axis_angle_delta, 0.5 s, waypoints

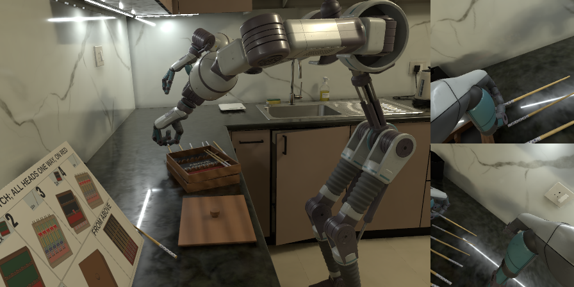R 676 -331 1066, 0 0 -100, 100 0 0, 119, tips 21 -14 152, 30 130 154, 6 130 154. L 771 -35 884, 0 -17 -99, -100 -7 1, 0, tips 24 -48 133, 27 -68 135, 9 -55 81. Base. Camera 814 1361 1284, -16 -95 -28, -98 18 -4

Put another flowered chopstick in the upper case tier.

right position: 0.0 0.0 0.1; rotation: -0.92 -0.36 -0.14 0.1; index: 0.0 0.0 0.0; middle: 0.0 0.0 0.0
left position: -8.9 14.1 5.3; rotation: -0.10 0.79 0.61 10.4; gripper: 0.0; thumb: 0.0 -0.2 -0.1; index: 0.1 0.3 -0.2; middle: 0.0 0.0 0.0
base: 0.0 0.0 0.0
